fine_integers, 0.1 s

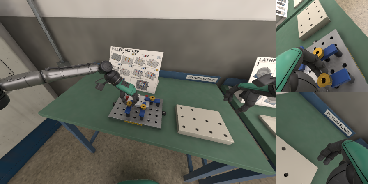R 379 -418 177, 0 0 -100, 98 -17 0, 50, tips 15 15 124, 24 79 125, 6 79 125, -10 40 66, -22 39 60. L 477 36 92, 0 1 -100, 17 99 1, 23, tips 17 -28 124, 24 -65 125, 6 -67 125, -10 -43 56, -22 -42 51. Base. Head -2 35. Camera 128 -3 473, 76 -2 -65, -3 -100 0
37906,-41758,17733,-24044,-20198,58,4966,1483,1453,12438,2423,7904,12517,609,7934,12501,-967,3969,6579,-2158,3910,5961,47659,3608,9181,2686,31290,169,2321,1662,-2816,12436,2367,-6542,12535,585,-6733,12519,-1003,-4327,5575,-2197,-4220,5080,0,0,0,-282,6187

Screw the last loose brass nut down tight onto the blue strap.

38028,-41748,17655,-24029,-20189,77,4973,1515,1377,12465,2474,7976,12485,612,7928,12504,-972,4012,6502,-2144,3911,5973,48026,3492,9153,10280,29740,10,862,1225,-5487,11442,2176,-5359,12183,595,-5556,12076,-1034,-4269,5578,-2144,-4177,5118,7,1,-1,-277,6187
